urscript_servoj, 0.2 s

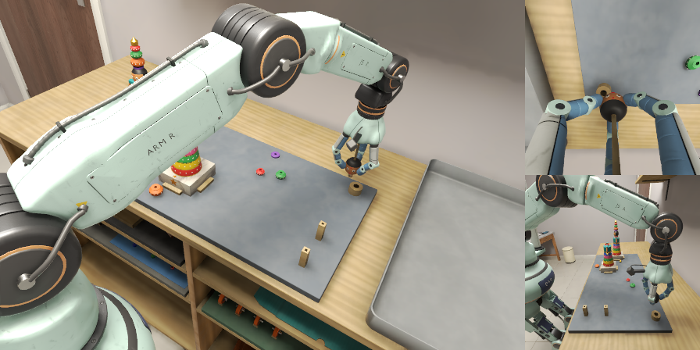R joints 19 56 52 3 65 -80, 623 -221 111, 1 0 -100, 50 87 1, 33, tips 0 -24 146, 22 13 146, -21 12 146. Torso joints 286. Base. Camera -107 -354 678, 66 35 -67, 52 -85 7
servoj([0.3358, 0.9716, 0.9122, 0.0509, 1.1302, -1.4019])
rq_move(195)
set_thumb([0.000, -0.024, 0.146])
set_index([0.022, 0.013, 0.146])
set_middle([-0.021, 0.012, 0.146])
set_torso([0.286])
set_base([0.000, 0.000, 0.0000])

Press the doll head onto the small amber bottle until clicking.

servoj([0.2851, 0.8263, 1.1324, 0.0447, 1.0586, -1.3528])
rq_move(222)
set_thumb([0.000, -0.010, 0.139])
set_index([0.004, 0.002, 0.136])
set_middle([-0.003, 0.002, 0.137])
set_base([0.000, 0.000, 0.0001])
